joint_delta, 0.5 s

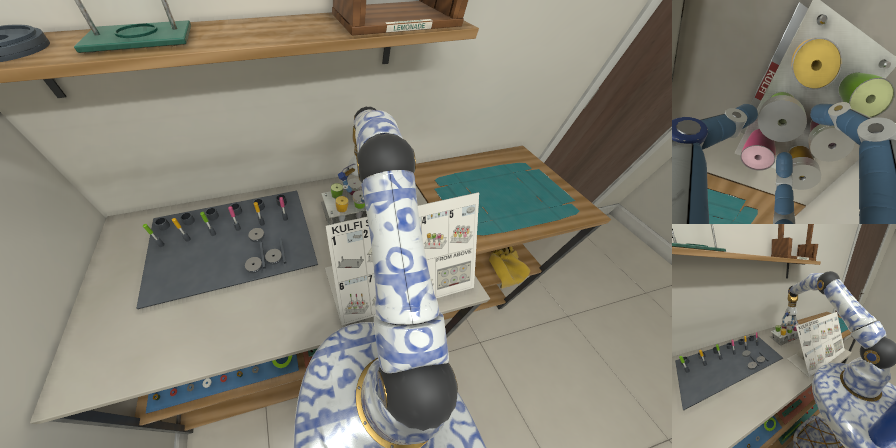R joints 5 52 -11 63 9 66 -15, 645 -104 133, 0 0 -100, 100 0 0, 58, tips 0 -36 147, 32 19 146, -32 19 146. Torso joints 594. Base. Head -14 50. Camera 15 133 764, 62 -15 -77, -23 -97 0

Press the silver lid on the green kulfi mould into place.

R497501497494496506504490t500505500i496497500m505497500 B500500500
